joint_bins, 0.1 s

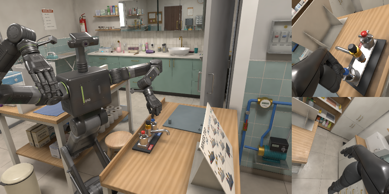R joints 139 65 -84 100 -82 106 -144, 365 -344 465, 0 0 -100, 100 0 0, 96, tips 15 -12 123, 21 106 124, 4 106 125, -13 107 122, -28 104 102. L joints 107 71 -110 139 55 -62 64, 372 215 124, 3 -1 -100, -97 24 -3, 0, tips 21 -43 81, 18 -45 123, 6 -44 74, -10 -40 66, -22 -38 59. Torso joints 326. Base. Camera 1116 -593 703, -65 66 -37, 72 69 -4

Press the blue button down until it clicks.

128 128 128 128 128 128 128 255 128 128 128 128 128 128 128 128 128 128 128 128 128 128 128 128 128 128 128 128 128 128 0 128 128 128 128 128 128 128 128 128 128 128 128 128 128 128 128 128 128 128
